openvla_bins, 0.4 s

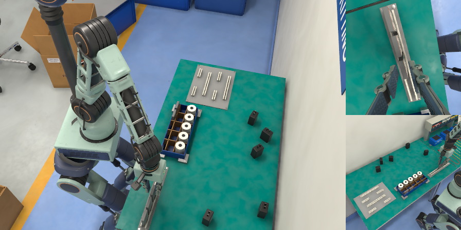R -74 271 1217, 0 62 79, -96 -21 17, 26. Base. Camera 2000, 0 -62 -79

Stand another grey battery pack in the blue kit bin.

128 130 131 128 128 128 48 128 128 128
